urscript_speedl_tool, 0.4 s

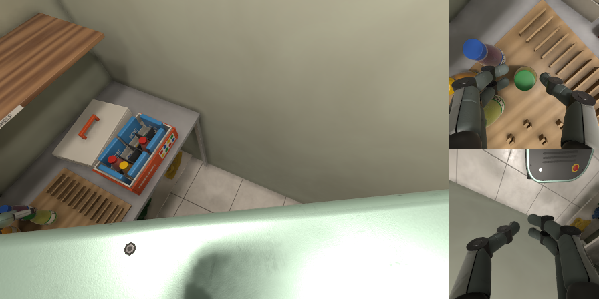R 225 832 93, -2 99 15, -99 0 -10, 12, tips 0 -15 146, 12 14 147, -12 14 147. L -744 742 105, -19 90 40, 95 6 31, 46, tips 0 32 145, 12 -31 146, -12 -30 147. Base. Camera 1668, 0 90 44, 100 0 0

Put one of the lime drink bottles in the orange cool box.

speedl(in_tool([0.001, -0.001, 0.000, 0.00, 0.00, 0.00]), a=5) # right
rq_move(231) # right
set_thumb([0.000, 0.000, 0.000]) # right
set_index([0.000, 0.000, 0.000]) # right
set_middle([0.000, 0.000, 0.000]) # right
speedl(in_tool([-0.013, 0.001, -0.005, -0.01, 0.00, -0.04]), a=5) # left
rq_move(163) # left
set_thumb([0.000, 0.000, 0.000]) # left
set_index([0.000, 0.000, 0.000]) # left
set_middle([0.000, 0.000, 0.000]) # left
set_base([0.000, 0.000, 0.000])
